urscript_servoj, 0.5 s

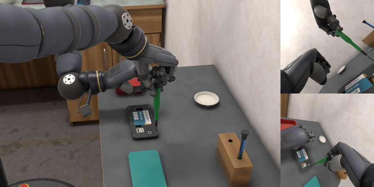R joints 58 54 -88 110 41 -39 28, 493 -155 1025, 8 -3 -100, 73 69 4, 1, tips 14 38 124, 15 62 125, 7 45 62, -10 43 56, -21 40 52. L joints 21 -2 -84 60 -76 -89 106, 490 -36 961, 83 26 -49, -51 2 -86, 0, tips 21 -44 81, 17 -48 124, 6 -44 74, -10 -40 66, -23 -38 60. Torso joints 920. Base. Camera 509 -868 1489, -6 83 -56, 100 7 -1
servoj([1.0104, 0.9368, -1.5432, 1.9272, 0.7087, -0.6886, 0.4965]) # right
rq_move(253) # right
set_thumb([0.014, 0.038, 0.124]) # right
set_index([0.015, 0.062, 0.125]) # right
set_middle([0.007, 0.045, 0.062]) # right
set_ring([-0.010, 0.043, 0.056]) # right
set_little([-0.021, 0.040, 0.052]) # right
servoj([0.3602, -0.0357, -1.4649, 1.0452, -1.3282, -1.5460, 1.8491]) # left
rq_move(255) # left
set_thumb([0.021, -0.044, 0.081]) # left
set_index([0.017, -0.048, 0.124]) # left
set_middle([0.006, -0.044, 0.074]) # left
set_ring([-0.010, -0.040, 0.066]) # left
set_little([-0.023, -0.038, 0.060]) # left
set_torso([0.920])
set_base([0.000, 0.000, 0.0000])

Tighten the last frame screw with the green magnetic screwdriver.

servoj([1.2686, 0.9080, -1.8090, 1.7427, 1.6215, -0.4911, -0.6127]) # right
rq_move(255) # right
set_thumb([0.017, 0.056, 0.117]) # right
set_index([0.018, 0.043, 0.118]) # right
set_middle([0.007, 0.044, 0.063]) # right
set_ring([-0.010, 0.042, 0.057]) # right
set_little([-0.020, 0.040, 0.053]) # right
servoj([0.3601, -0.0353, -1.4651, 1.0461, -1.3284, -1.5464, 1.8484]) # left
set_index([0.017, -0.048, 0.125]) # left
set_middle([0.006, -0.044, 0.075]) # left
set_base([0.000, 0.000, -0.0002])
